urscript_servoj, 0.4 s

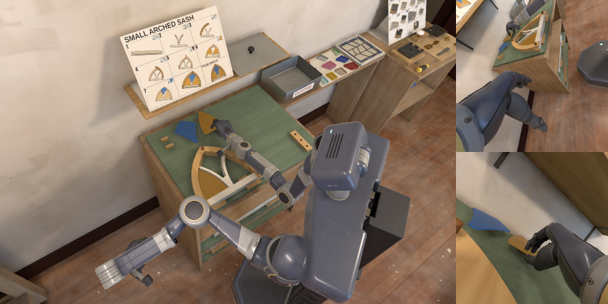R joints -11 17 34 72 -86 -8 78, 636 -395 45, 64 -35 -68, 60 -33 73, 7, tips 15 33 124, 24 53 125, 6 55 125, -10 42 58, -21 41 53. L joints 2 92 106 57 -79 -107 -141, 520 342 140, -1 0 -100, -9 100 0, 96, tips 15 12 123, 21 -106 124, 4 -106 125, -13 -107 122, -28 -104 102. Torso joints 598. Base. Camera 145 538 1314, 23 -53 -81, -89 -45 4
servoj([-0.1873, 0.2942, 0.5920, 1.2511, -1.5035, -0.1359, 1.3577]) # right
rq_move(237) # right
set_thumb([0.015, 0.033, 0.124]) # right
set_index([0.024, 0.053, 0.125]) # right
set_middle([0.006, 0.055, 0.125]) # right
set_ring([-0.010, 0.042, 0.058]) # right
set_little([-0.021, 0.041, 0.053]) # right
servoj([0.0279, 1.6130, 1.8585, 0.9915, -1.3719, -1.8632, -2.4569]) # left
rq_move(0) # left
set_thumb([0.015, 0.012, 0.123]) # left
set_index([0.021, -0.106, 0.124]) # left
set_middle([0.004, -0.106, 0.125]) # left
set_ring([-0.013, -0.107, 0.122]) # left
set_little([-0.028, -0.104, 0.102]) # left
set_torso([0.598])
set_base([0.000, 0.000, 0.0000])

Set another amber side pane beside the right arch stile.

servoj([-0.1778, 0.2915, 0.5707, 1.2885, -1.3155, -0.1504, 1.1719]) # right
rq_move(255) # right
set_thumb([0.017, 0.054, 0.117]) # right
set_index([0.021, 0.042, 0.120]) # right
set_middle([0.006, 0.047, 0.121]) # right
set_ring([-0.010, 0.043, 0.057]) # right
set_little([-0.021, 0.041, 0.052]) # right
set_base([0.000, 0.000, -0.0003])
